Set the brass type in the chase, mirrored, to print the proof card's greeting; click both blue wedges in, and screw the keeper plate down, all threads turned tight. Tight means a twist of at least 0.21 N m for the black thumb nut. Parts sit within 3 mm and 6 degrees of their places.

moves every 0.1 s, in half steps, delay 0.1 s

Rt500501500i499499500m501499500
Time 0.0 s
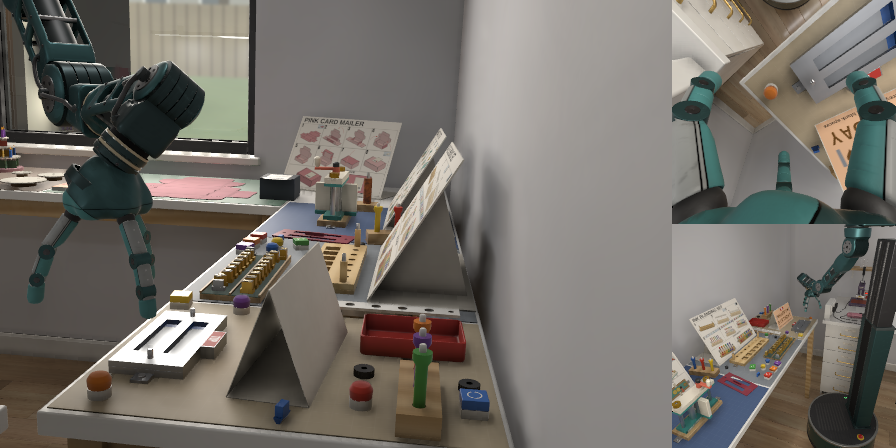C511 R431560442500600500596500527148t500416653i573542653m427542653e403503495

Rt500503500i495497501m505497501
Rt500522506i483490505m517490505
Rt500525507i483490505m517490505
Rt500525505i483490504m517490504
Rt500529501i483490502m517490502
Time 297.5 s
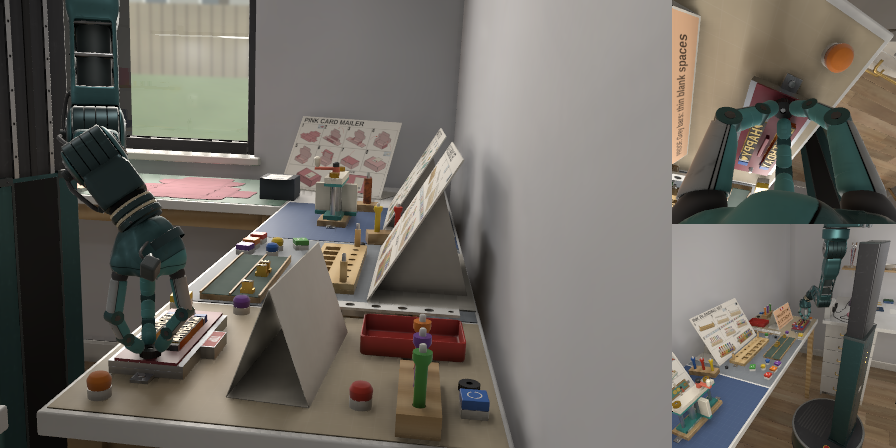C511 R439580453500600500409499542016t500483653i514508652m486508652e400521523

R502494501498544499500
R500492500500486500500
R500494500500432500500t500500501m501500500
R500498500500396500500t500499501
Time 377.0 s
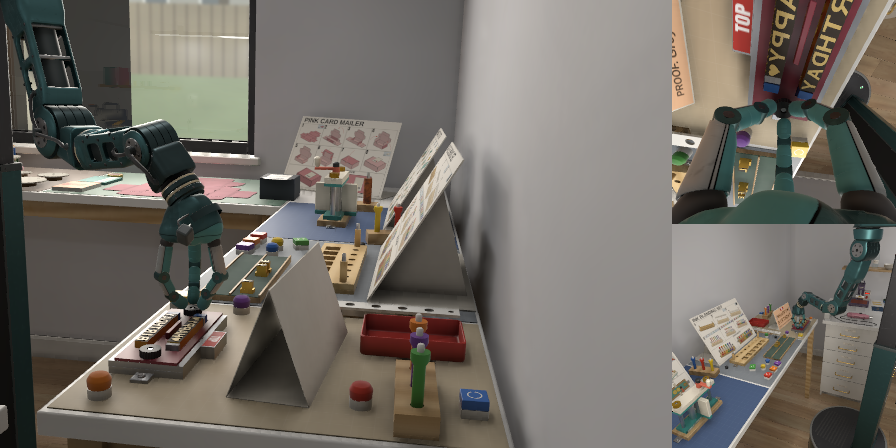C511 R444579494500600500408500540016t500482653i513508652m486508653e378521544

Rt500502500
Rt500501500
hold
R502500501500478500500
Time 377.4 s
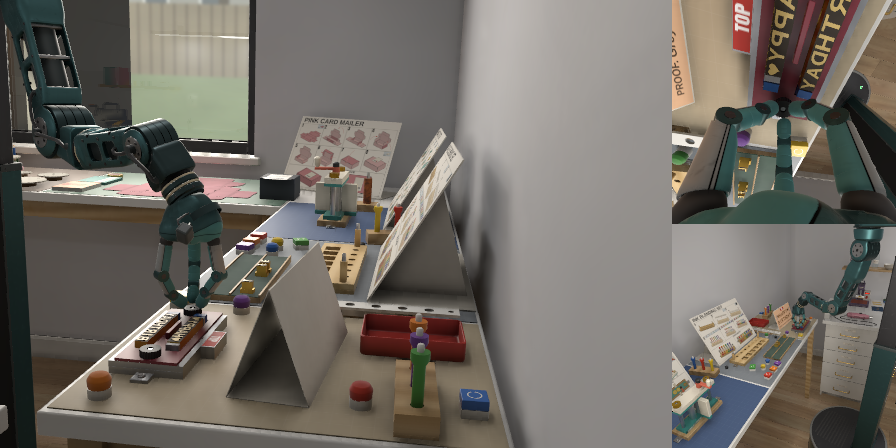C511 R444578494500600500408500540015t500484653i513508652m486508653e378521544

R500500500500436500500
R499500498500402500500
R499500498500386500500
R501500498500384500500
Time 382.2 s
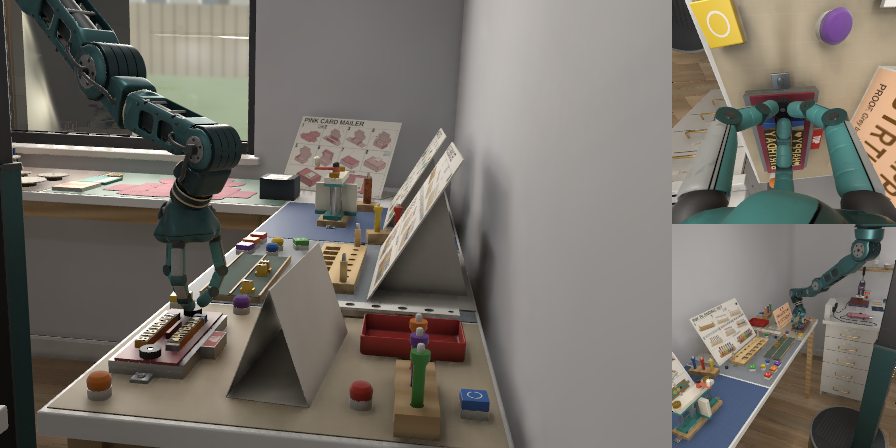C511 R444579494507600494563491422013t500483653i512507652m487507652e404495522

R500510500514600508500t500501500i502501501m493504504
R500502500511558507500i498499498
R498496501i496498497m493504504
R495496503503504503500m493504503
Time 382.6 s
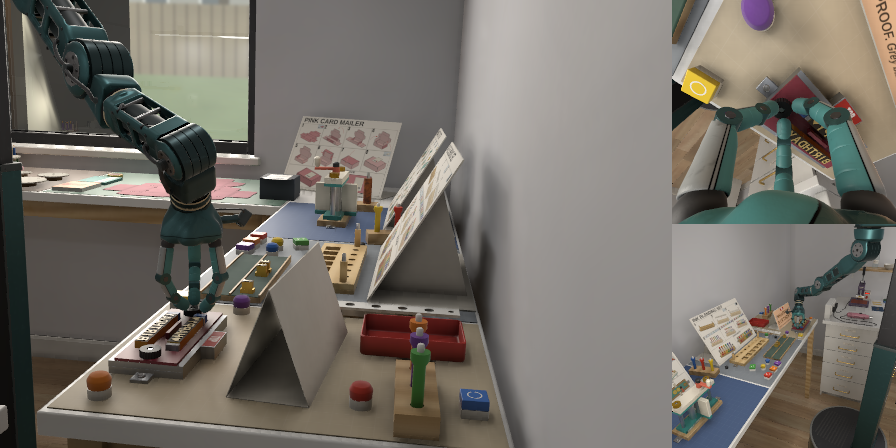C511 R445579494501600499512499401018t500484653i516509654m485508653e402495519

Rm500500499
Rm504498498
Rm505497498
hold
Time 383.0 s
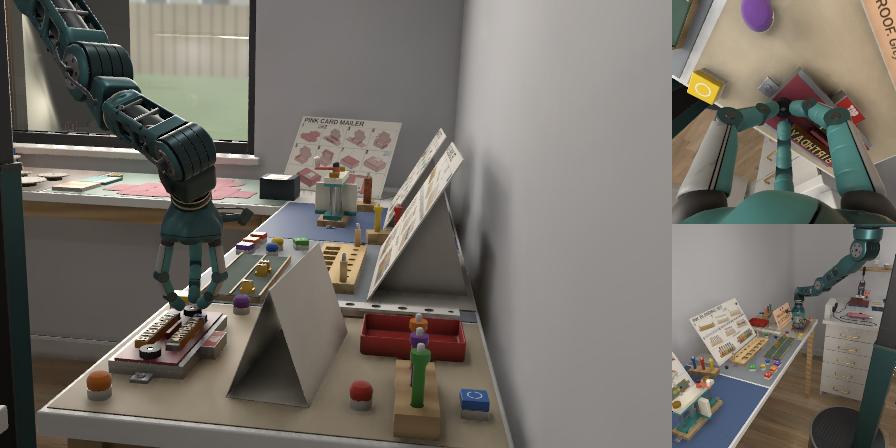C511 R444578494500600500511500401018t500484653i514508652m483510654e402495519

R500502500500502500500t500498500i501501500m501500499
R502500501500530500500t500493500i506503500m495503499
R500498500500566500500t500492500i506504500
R498498499500588500500m495503500
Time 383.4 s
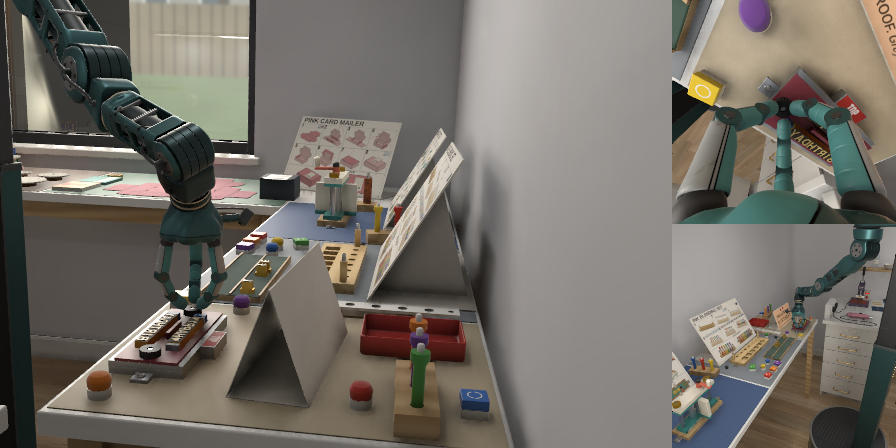C511 R445579494500600500497500400023t500480653i517510652m483510652e398500521

R498500499500592500500t500498500
R500500500500594500500
R499502502501590498500
R499506502501564498500
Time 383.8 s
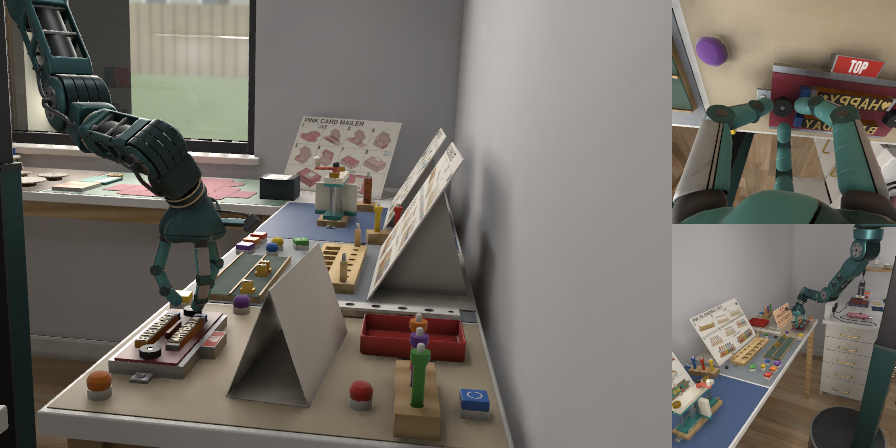C511 R444578494499600500436499423030t500476653i520512652m480512652e387511529

R499512502
R500514500
R500516500
R501510498
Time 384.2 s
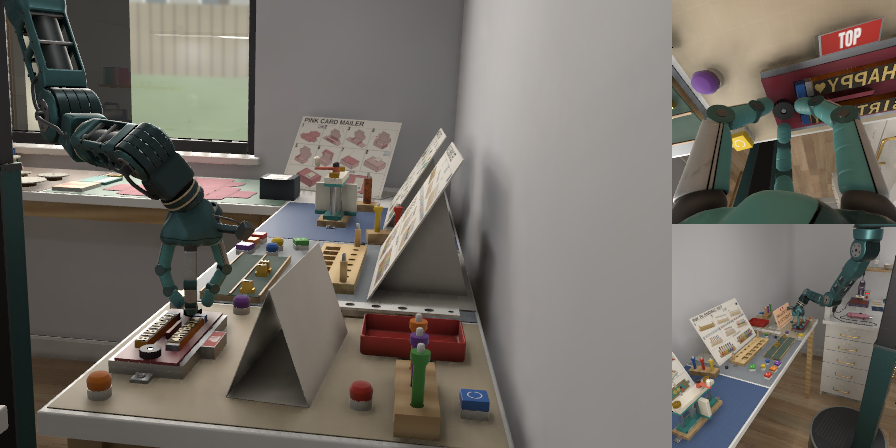C511 R444580494500600500422500437030t500476653i520511652m480512652e386513531

R500506500500500500500
R502504501
Ri503502502
Rt500502500i501501501m501499500
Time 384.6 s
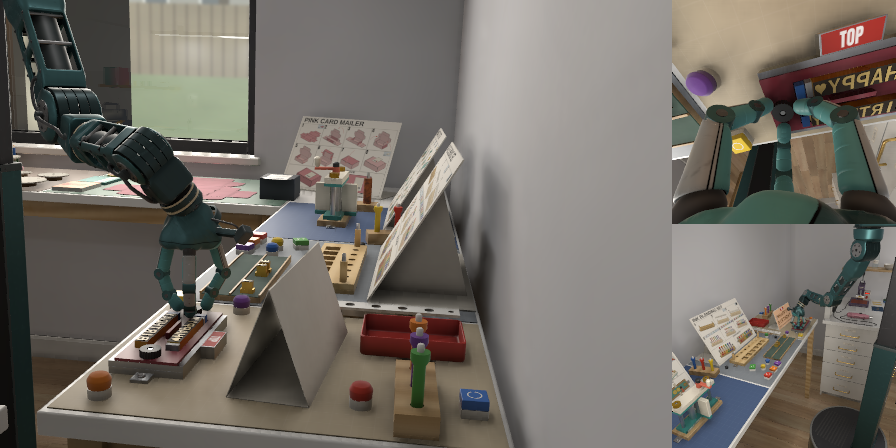C511 R444581494500600500422500437029t500476653i519511651m480512652e386513531

Rt500506500i498499501m504498500
Ri497498501
Rt500500499m504498500
Ri496497500m504497500
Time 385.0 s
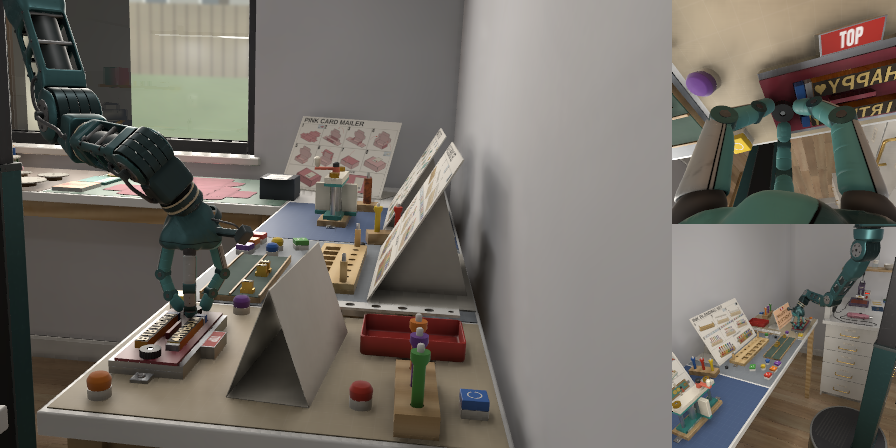C511 R444581494500600500422500437025t500478653i518510653m482510653e386513531

Rt500500499i497498500m500500499
Rt500512496i490494494m510494494
Rt500522491i478487486m522487486
Rt500526487i472484480m529483481
Rt500526486i471483479m530483479
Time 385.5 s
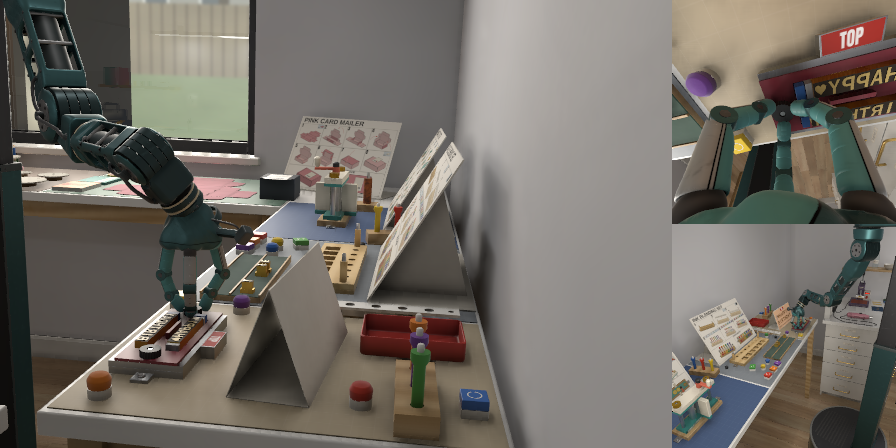C511 R444581494500600500422500437020t500480652i515509652m484509651e386513530

Rt500527485i470482477m530482478
Rt500523487i474485481m527484480
Ri473485479m528484479
hold
R500508500500502500500
R500508500500518500500
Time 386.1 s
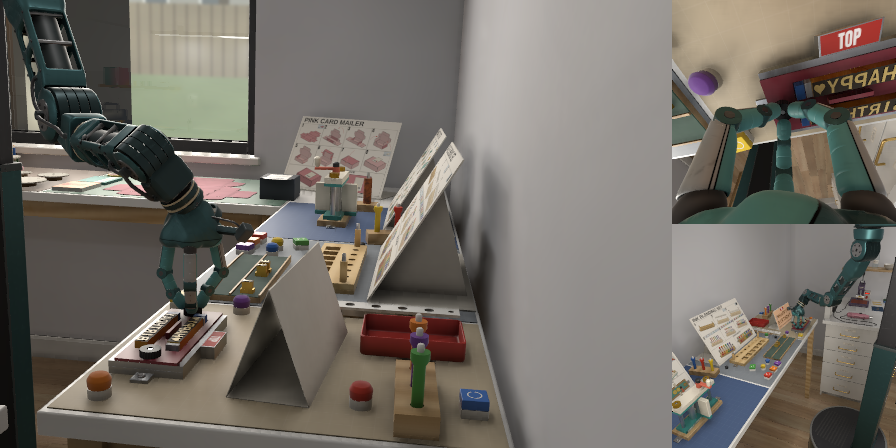C511 R444580494500600500422500437012t500487650i512507650m486508651e386513531

R500508500500540500500
R500508500499556502500
R500508500500560500500
R502508501500560500500
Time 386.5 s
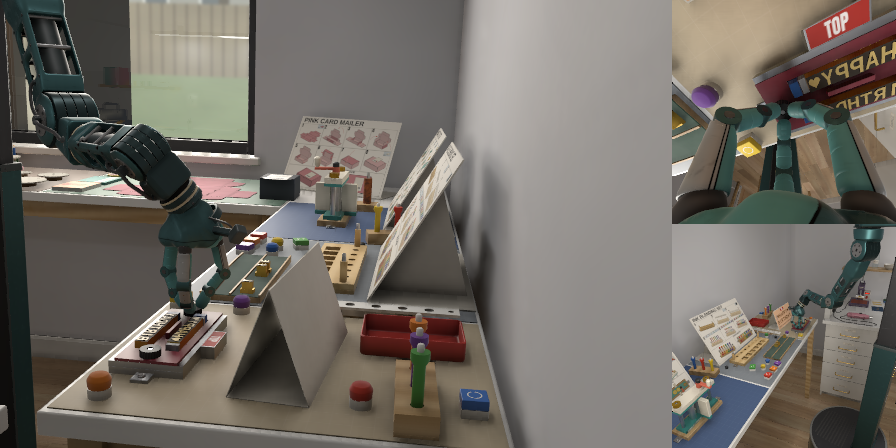C511 R444580494500600500408500462012t500487650i512507650m486508651e382517535

R502508501500558500500
R502508501500542500500
hold
hold
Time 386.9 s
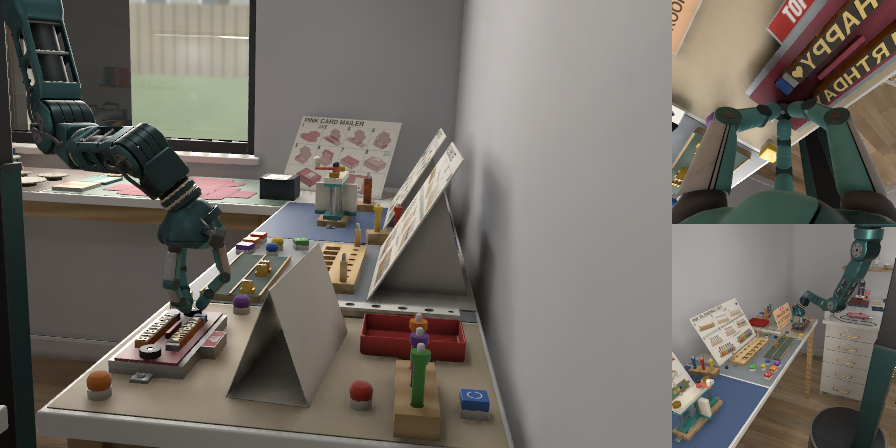C511 R444580494500600500400500494012t500486650i512507650m486508651e379519539

hold
R502508501502524501500
R502508501502544501500
R502508501500538500500
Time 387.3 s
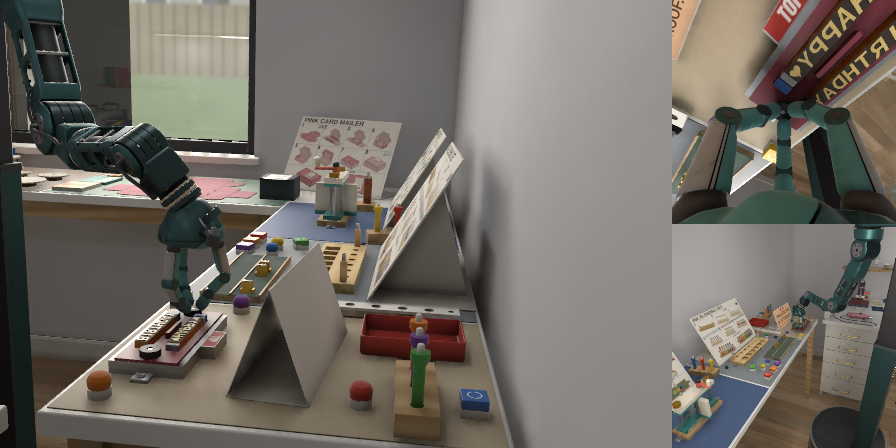C511 R444580494500600500400500504013t500486650i512507650m486508651e379520541

hold
hold
hold
R502508499501526502500
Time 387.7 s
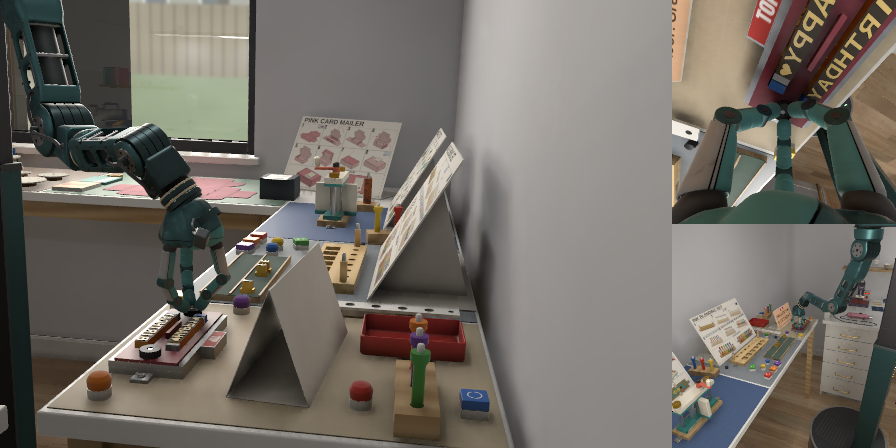C511 R444580494500600500401500515013t500486650i512507650m486508651e378520542

R502508499502546501500
R502508499500538500500
hold
hold
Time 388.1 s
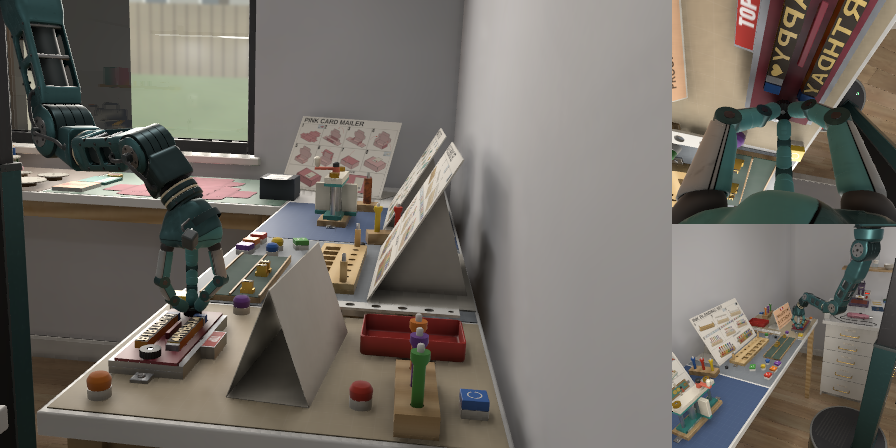C511 R444580494500600500406500534013t500486650i513507650m486508651e378521543

hold
R502504499t500518490i475486482m526485482
R502502499t500508496i487492492m514492492
Rt500496501i502501500m500500499
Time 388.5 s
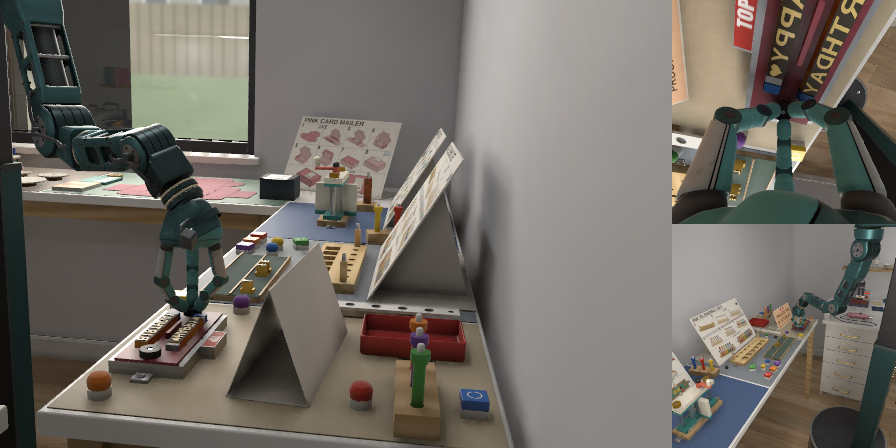C511 R444580494500600500406500534013t500486650i513507651m486508651e378521544

R502500499t500491503i507504502m494503502
R502496499t500489503i508505502m493504502
R500494500t500489503
R500490500t500496501i503502501m497501501
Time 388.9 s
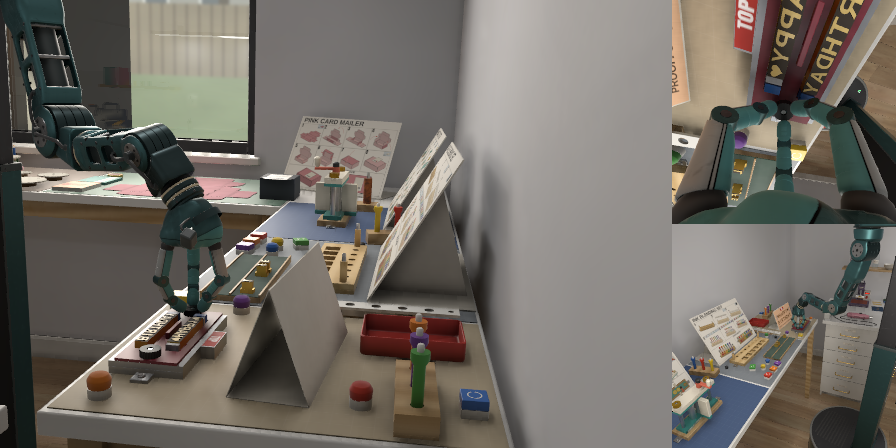C511 R444580494500600500407500536027t500477653i518511652m481511652e378521544

R500490500t500501500
R500492500
Ri499500500
hold
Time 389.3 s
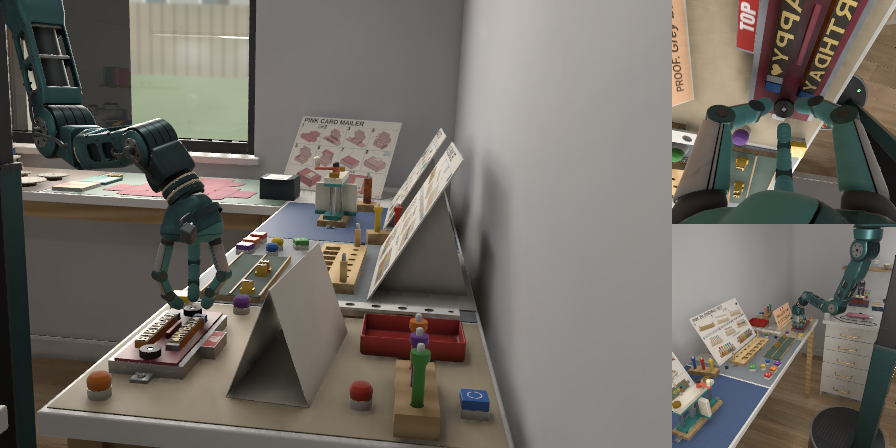C511 R444578494500600500407500536030t500477653i520512653m480512653e378521544

R500500500
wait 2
R498482501t500495500i504503500m496502500
R492460506t500490500i509505500m491505500
R479432517t500486500i513507500m488507500
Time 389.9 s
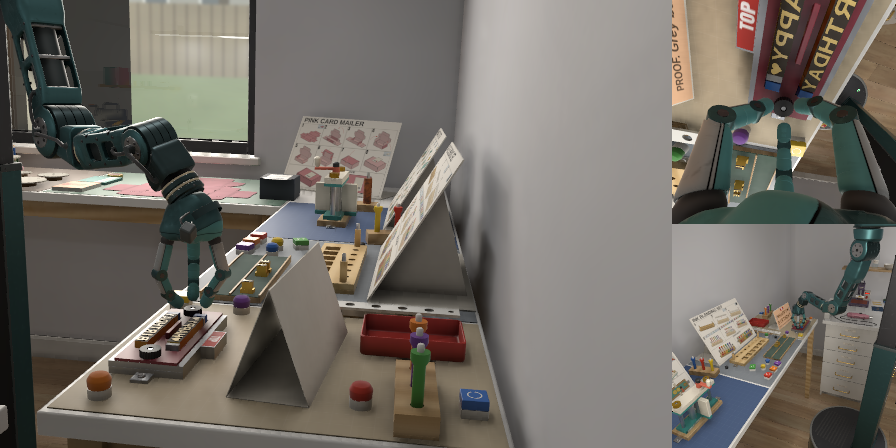C511 R444576494500600500407500536034t500474653i521512653m478513653e377521544

R463414529
R453402537
R451402536
R459418530
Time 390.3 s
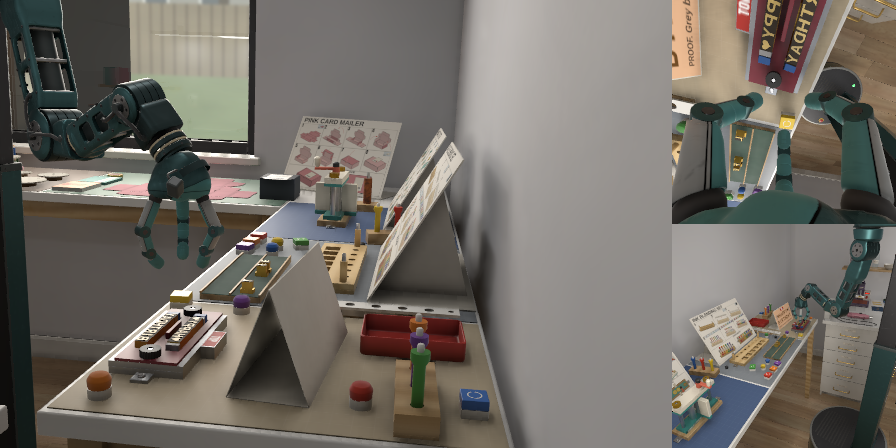C511 R436558501501600499407501536058t500462653i532519653m468519653e372523548

R469438523
R482462514
R490478508
R497490503
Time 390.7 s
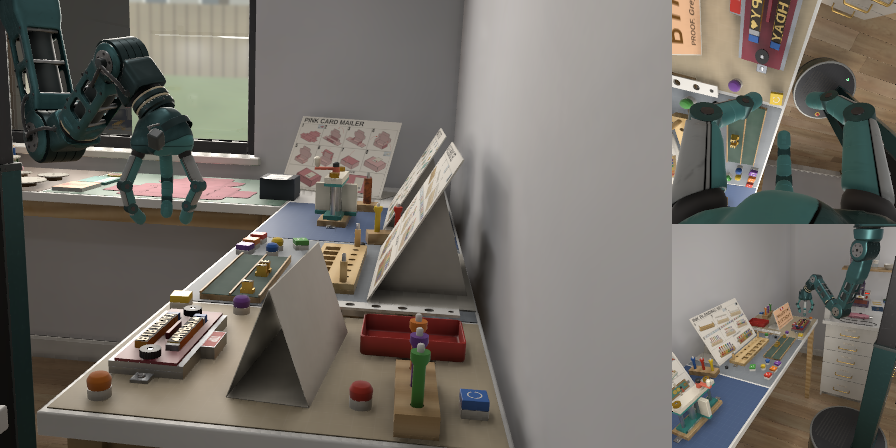C511 R431547505500600500407500536059t500462653i533519653m467519653e372523548

hold
hold
hold
hold
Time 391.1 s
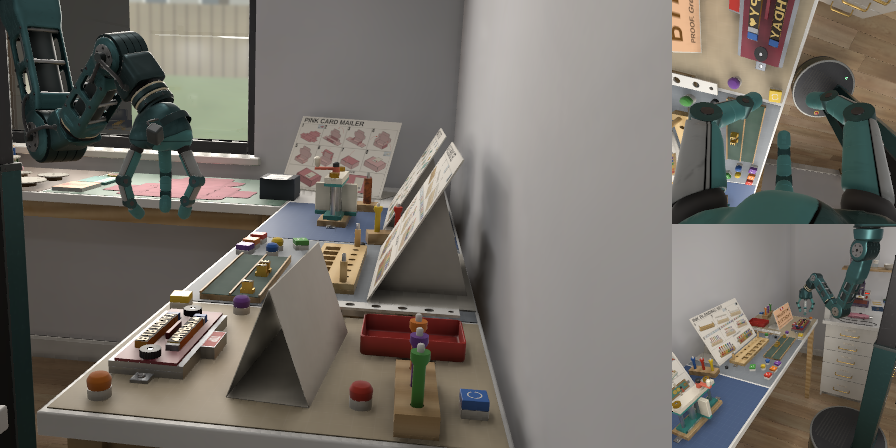C511 R431546505500600500407500536059t500462653i533519653m467519653e372523548

hold
hold
hold
hold
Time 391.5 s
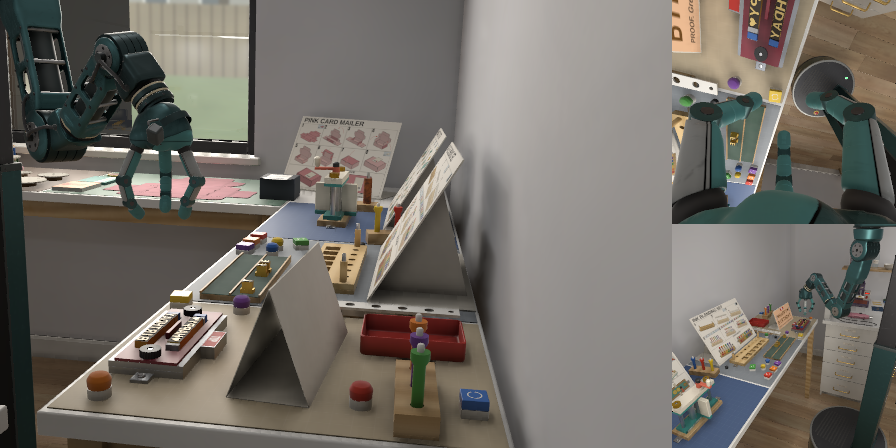C511 R431546505500600500407500536059t500462653i533519653m467519653e372523548

hold
hold
hold
hold
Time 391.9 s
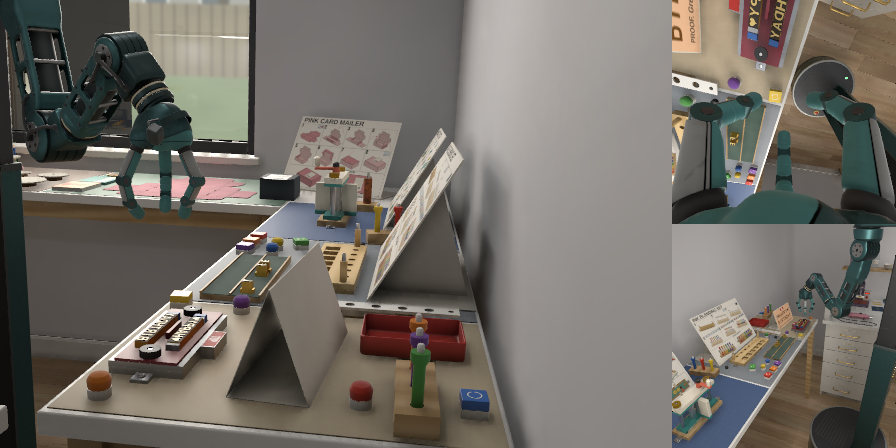C511 R431546505500600500407500536059t500462653i533519653m467519653e372523548

done
